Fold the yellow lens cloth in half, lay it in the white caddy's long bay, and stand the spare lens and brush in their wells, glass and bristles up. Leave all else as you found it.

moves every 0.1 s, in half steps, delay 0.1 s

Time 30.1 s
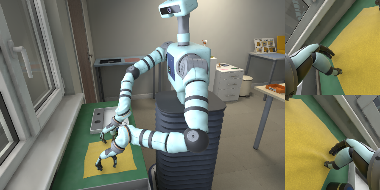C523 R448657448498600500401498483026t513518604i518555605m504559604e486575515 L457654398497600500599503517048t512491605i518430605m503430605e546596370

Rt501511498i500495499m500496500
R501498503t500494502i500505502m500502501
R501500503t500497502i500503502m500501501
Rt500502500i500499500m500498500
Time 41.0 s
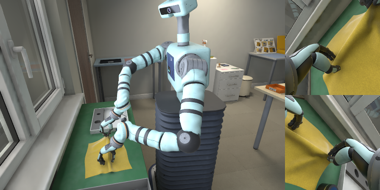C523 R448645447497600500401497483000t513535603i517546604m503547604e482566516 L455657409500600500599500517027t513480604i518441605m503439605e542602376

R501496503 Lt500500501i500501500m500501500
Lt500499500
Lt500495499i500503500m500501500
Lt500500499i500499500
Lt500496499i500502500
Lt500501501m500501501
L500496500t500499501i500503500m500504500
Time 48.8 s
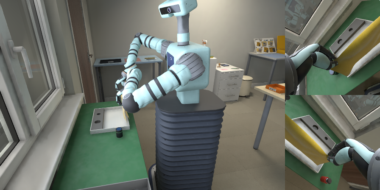C523 R460621541511599501402511484000t513535602i517546604m503547604e497533601 L468622492511599501598489516000t513465603i517453605m503453604e491588421

R461560490504500489500 L462562488504500489500e523534495
R451552491502500488500 L454552487506500489500e510514495
R448546492501502490500 L451546489505500491500
R451546491501502492500 L451546489502500492500
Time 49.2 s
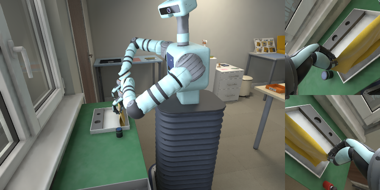C523 R452633539519598503403520484000t513535602i517546604m503547604e490538595 L461635491519598502597481516000t513465603i517454605m503453604e493592421

R455546490502500494500 L456544488502500494500
R457544490 L458542487503500497500
R461544492500500500500 L462542488
R465544491 L466540489502500501500
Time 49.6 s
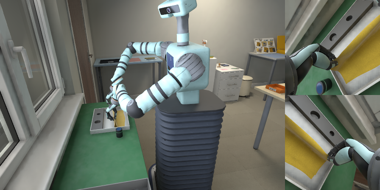C523 R441644538525597504404525485000t513535602i517546604m503547604e483546586 L451645489524597503596475515000t513466603i517454605m503453604e493592423

R475536494 L471534491
R482524496i500493498 L479524493
R490510497t501503499i500497499m500501500 L489510494t500495498i500504499m501500500
Rt500495501i500503500m500504501 Lt500504500i500497500m500496501
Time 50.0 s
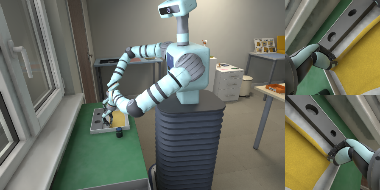C523 R435653537525597504405526485000t513535602i518546604m503547604e481553580 L444653488525597503596475515000t513466603i517454605m503453604e494593426

Rt500490502i500508501m500507501 L501496496t499510501i500492501m500493501
R503496499t500489502i500509501m500506501 Lt499511501i500491501m500492501
Lm500495500
Ri500503500m500502500 Li500498500m500498500
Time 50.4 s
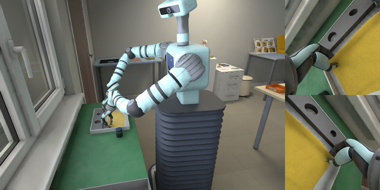C523 R434654536525597504404525485015t513526604i518553605m503553605e480554580 L444653488524597504596475515015t512474604i518446605m504446605e494593426

Rt500499500 Lt500501500
hold
R503496497 L503496497
R504496495 L504496495
hold
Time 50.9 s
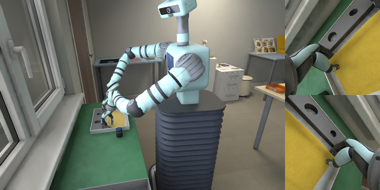C523 R434654536525597504404525485018t513524604i518555605m503555605e480554580 L444653488524597504596475515018t512476604i518446605m504445605e494593425

hold
hold
R503484499 L503480499
R504468499t500499500m500501500 L505464497t500502500i500497500m500497500
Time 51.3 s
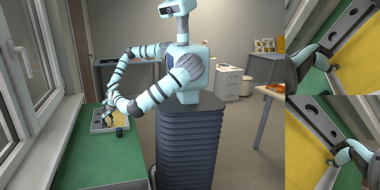C523 R434653536525597504404525485018t513524604i518555605m503555605e480554580 L444653487524597504596475515018t512476604i518446605m504445605e494593425

R511448506499498502500 L513460485501506504500
R519432514499494504500t500497500i500503500m500503500 L523462474500514506500t500503500i500497500
R531438527498488506500 L529472469499516508500t500504500i500497500m500497500
R544454539498484508500t500497500i500503500 L529484469501516509500
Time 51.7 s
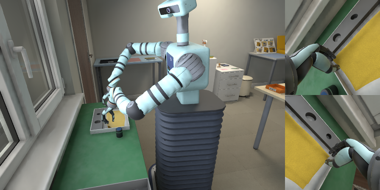C523 R438640539521598504404522480022t513522604i518557605m503557605e485543588 L448645483520598502598480507024t512479604i518442605m503442605e494592415

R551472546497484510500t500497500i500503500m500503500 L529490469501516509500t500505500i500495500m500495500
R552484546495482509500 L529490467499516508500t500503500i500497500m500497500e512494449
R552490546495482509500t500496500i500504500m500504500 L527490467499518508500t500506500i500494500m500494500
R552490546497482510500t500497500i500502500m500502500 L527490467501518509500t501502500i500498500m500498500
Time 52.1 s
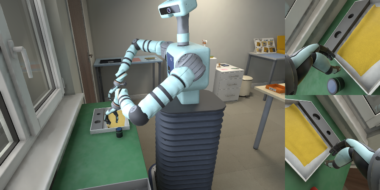C523 R447636549514599503406514468027t513520604i518559605m503559605e493540598 L453643477513599501599487496032t512483604i518438605m503438605e497592407

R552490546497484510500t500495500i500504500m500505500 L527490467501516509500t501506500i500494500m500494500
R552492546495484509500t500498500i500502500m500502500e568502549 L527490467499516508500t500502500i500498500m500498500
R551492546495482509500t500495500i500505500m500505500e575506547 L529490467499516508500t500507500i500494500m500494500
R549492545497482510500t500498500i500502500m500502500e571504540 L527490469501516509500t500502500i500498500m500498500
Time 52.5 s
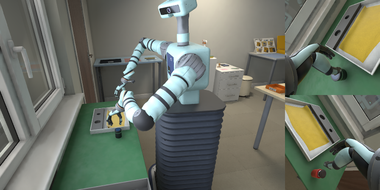C523 R458635559506600502411506456035t513516604i518563605m503563605e508540611 L459641470506600500598494483041t513487604i518434605m503434605e502591395

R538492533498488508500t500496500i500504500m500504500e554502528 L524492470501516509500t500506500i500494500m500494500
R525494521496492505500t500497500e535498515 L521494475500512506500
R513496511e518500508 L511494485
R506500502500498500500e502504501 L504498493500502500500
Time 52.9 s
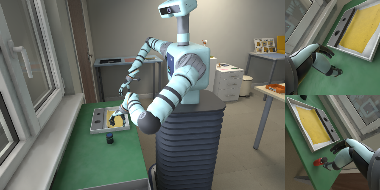C523 R465634566500600500415500448043t512512604i518567605m503567605e521540617 L463640464500600500596500473052t513493604i518428605m503428605e507588386

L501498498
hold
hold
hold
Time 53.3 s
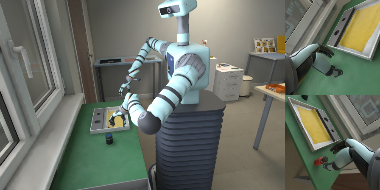C523 R465634566500600500415500447044t512511604i518567605m503568605e522540618 L463640464500600500596500472053t513493604i518428605m503427605e507588386

L492496487
L476498469
L458498449
L447498437
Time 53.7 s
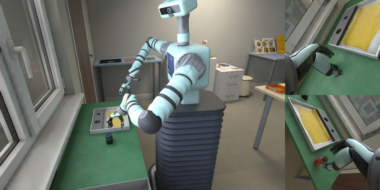C523 R465634566500600500415500447044t512511604i518567605m503568605e522540618 L459640459500600500596500472054t513493604i518428605m503427605e507586384

L454498446
L470496463
L487496481
hold
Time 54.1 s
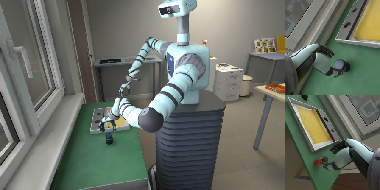C523 R465634566500600500415500447044t512511604i518567605m503568605e522540618 L450640449500600500596500472054t513493604i518428605m503427605e508581379

hold
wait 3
L500498500
hold
hold
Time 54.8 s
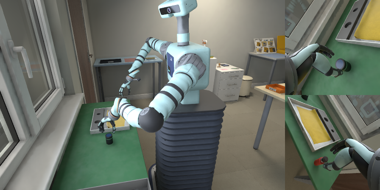C523 R465634566500600500415500447044t512511604i518567605m503568605e522540618 L450640449500600500596500472054t513493604i518428605m503427605e508580379

hold
R503506499t500501500i500499500m500499500 L503504499i500501500m500501500
R503518499t500503500i500497500m500497500 L503510499t500498500i500502500m500502500
R500528500t501504500i500498500m500499500e496532501 L502514501t500494500m500501500e501506503
R500534500t501510499i500494499m500497499e497542501 L502518501t500497500m500502500e498506506
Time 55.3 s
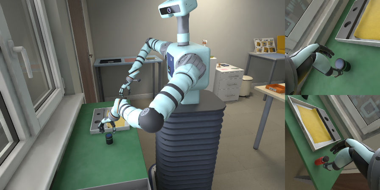C523 R465636566500600500415500447042t512512604i518567605m503567605e521542618 L450642449500600500596500472053t513493604i518428605m503428605e508581379

R500538500t500503500i500497500m500496500e496544499 L503520499t500496500i500502500
R501536498t500504500i500496500m500497500e500542500 L503520499t500491500i500506500m500504500
R503528499t500499501i500499501m500499501 L503516499t500499500i500501500m500501500
R502520501t500503500i500496500m500495500 L503512499t500494500i500504500m500503500
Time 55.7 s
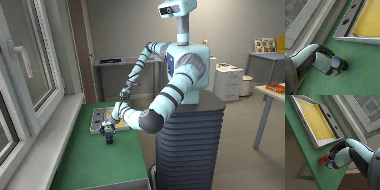C523 R465645566500600500415500447032t513518604i518562605m503563605e521551618 L450646449500600500596500472045t513488604i518431605m503430605e509583380

R501510498t500504500i500495500 Lt501489498i500508499m500505499
R501504498t500505500i500494500m500495500 L502502501t501480496i500513498m500508499
Rt500504500i500495500m500495500e504508501 Lt501482496i500512498
Rt500504500i500495500m500495500 L501498498t502481495i499513497m500507499
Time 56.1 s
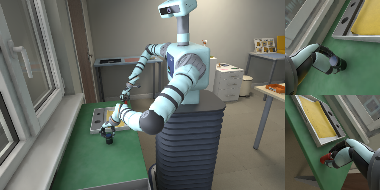C523 R465649566500600500415500447024t513521604i518557605m503559605e521554617 L450649449500600500596500472034t513482604i518436605m503435605e509584381

Rt500499500i500499500m500495500 Li499513498
Rt500502499i500497499m500499499 Lm500507499
Rt500510497i499493498m500498499
Rt501519494i499489496m500497498 Li500513497
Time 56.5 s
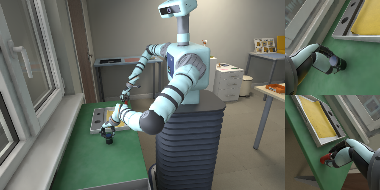C523 R464649566500600500415500447022t513521605i518555606m503555605e521555618 L450649449500600500596500472033t513482604i518436605m503436605e509584380

Rt502519494m500495498
Rt502518495i500489496
R503496499i500488496m501494498 L503496499
R503494499 L502484501
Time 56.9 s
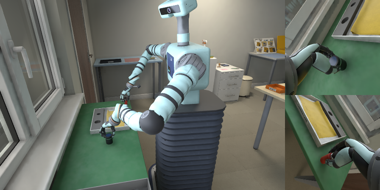C523 R465649566500600500415500447019t513523604i518554605m503555605e521555618 L450649449500600500596500472033t513482604i518437605m503436605e509584380

R503490499t502518494 L499466504
R501482498 L488450524
R497476495t502519494i498487496e504496501 L475444546500502500500
R489476488m500493498 L462460568500504500500
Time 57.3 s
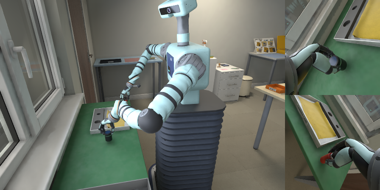C523 R464647566500600500415500447019t513524604i519554605m504555605e522553618 L449642451500600500596500473033t513482604i518436605m503436605e507582381

R483476482500502500500 L454482584500506500500
R476476476e483504493 L451494587
R471476472 L451496587501504503500
R473476473 L451496587501506503500
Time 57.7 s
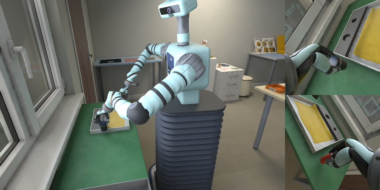C523 R460642562500600500415500448019t513524604i517554605m503555605e520553617 L439638469501600500595499470033t513482604i518436605m503436605e495582396

R478478476 L454496586e461492595
R484480478 L454496584499504502500
R487484483500502500500 L456496578499506502500
R491488489 L470500555501504503500
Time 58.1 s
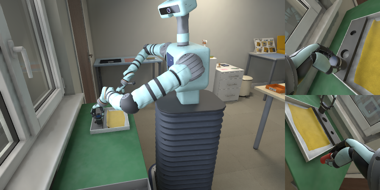C523 R455638557500600500415500448019t513524604i517554605m503555605e515553615 L427638488501600499594499466033t513482604i518436605m503436605e487581417

R498492493 L485506529
R500494494 L497504510
hold
L503496499
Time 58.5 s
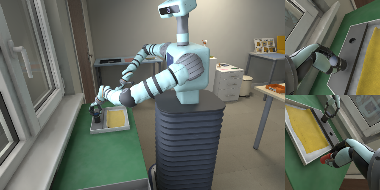C523 R453637556500600500414500449019t513524604i517554605m503555605e514553614 L422639497500600499593499464033t513482604i518436605m503436605e486580428

hold
hold
hold
hold
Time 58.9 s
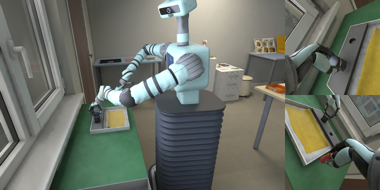C523 R453637556500600500414500449019t513524604i517554605m503555605e514553614 L422639497500600500593500464033t513482604i518436605m503436605e486580428

hold
hold
L501496496
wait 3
L503498497
L503502497
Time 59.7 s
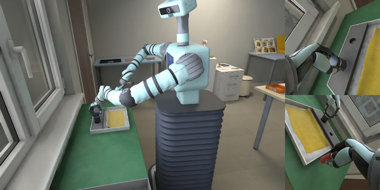C523 R453637556500600500414500449019t513524604i517554605m503555605e514553614 L422640497500600500593500464033t513482604i518436605m503436605e486581428

L501504496
L501504496t500481495i499513498m501507498
L503506499
L503506499
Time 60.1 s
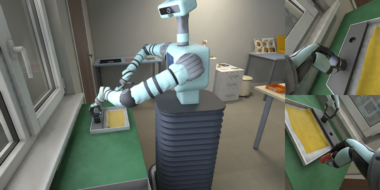C523 R453637556500600500414500449019t513524604i517554605m503555605e514553614 L422641496500600500593500464033t513482604i518436605m503436605e486581428

L503506497
L503506497
L503508497
L502510494
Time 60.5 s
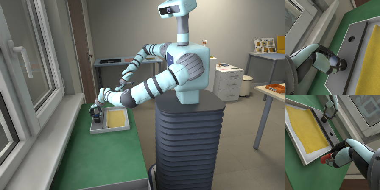C523 R453637556500600500414500449019t513524604i517554605m503555605e514553614 L422643497500600500593500464033t512482604i518436605m504436605e487582429

L501506498
L503504499
L503504497t502481495
L503504499
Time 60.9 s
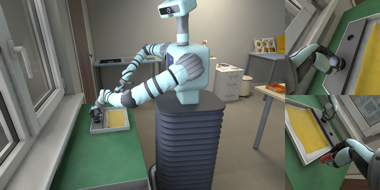C523 R453637556500600500414500449019t513524604i517554605m503555605e514553614 L422646496500600500593500464033t512482604i518436605m504436605e487583430

L503504499t501490498i499507499m500504499
L503502497t499500500i500501500m500500501
Lt500501500i500499500m500499500
Lt500501500i500498500m500498500
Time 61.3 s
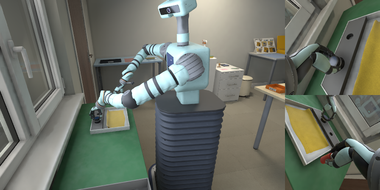C523 R453637556500600500414500449019t513524604i517554605m503555605e514553614 L422647496500600500593500464035t512483604i518436606m504435606e488584430

Lt500502500i500498500m500498500
Lt500502500i500497500m500497500
Lt500509500i500492500m500493500
Li500494500m500495500
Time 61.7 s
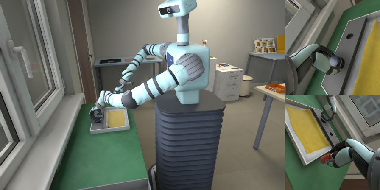C523 R453637556500600500414500449019t513524604i517554605m503555605e514553614 L422647496500600500593500464039t512485604i518433606m503433605e488584430

Li500497500m500497500
Lt500503500
R495496490500502500500 L503488499
R485496481500506500500 L503478499
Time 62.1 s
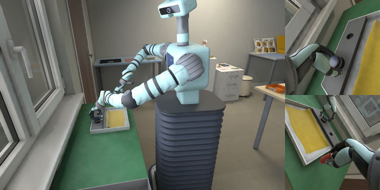C523 R453637556500600500414500449019t513524604i517554605m503555605e514553614 L422647496500600500593500464052t512493604i518428606m503428605e488584430

R465496466500510500500 L514470488
R446498447501516503500 L533462470500498500500
R435498435501520503500 L549462457e504494430
R431496432500520500500 L558468449500498500500
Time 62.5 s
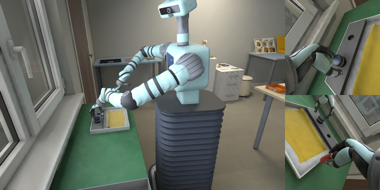C523 R445637548500600500410500456019t513524604i517554605m503555605e507558609 L425641494500600500594500465052t512493604i518428606m503428605e487583423

R430494429500522500500 L564470445501496498500
R430496429501522503500 L566470445501496498500
R431496432501520503500 L561470448498496499500
R434496437501520503500 L558474451
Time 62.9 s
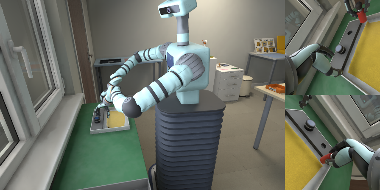C523 R429637533501600500404501471019t513524604i517554605m503555605e493565595 L439635482499600501595501467052t512493604i518428606m503428605e491583406

R452504453499516502500 L546482462499498497500
R475512473499508502500 L531486476
R491510489501504503500 L516492488
R499504497
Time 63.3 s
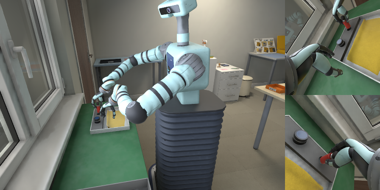C523 R418639523501600500402501481019t513524604i517554605m503555605e485569582 L448631474499600500595501469052t512493604i518428606m503428605e495582396

L504496501
L502496501
R502496501i500487496m500493497
hold
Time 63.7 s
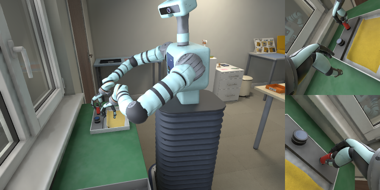C523 R418640522500600500402500482019t513524604i518554605m503555605e485570581 L449630473500600500595500469052t512493604i518428606m503428605e496582395

hold
hold
hold
R501496503 L501498503
hold
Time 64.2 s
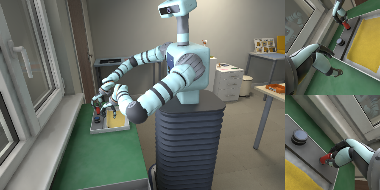C523 R417640522500600500402500482018t513524604i518554605m502555605e485570581 L449630474500600500595500469052t512493604i518428606m503428605e496582395

hold
R503498499
R503500499
R502504501
R502506501
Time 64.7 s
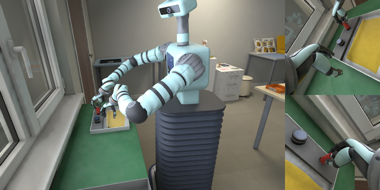C523 R417640523500600500402500482018t513524604i518554605m502555605e485570581 L448630474500600500595500469052t512493604i518428606m503428605e495582396

R502506501
R503506499
R503506499
R503506499
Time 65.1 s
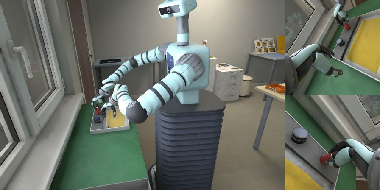C523 R417642523500600500402500482018t513524604i518554605m502555605e485571581 L448630474500600500595500469052t512493604i518428606m503428605e495582396

R503506499
R502506501
R502506501
R503506499
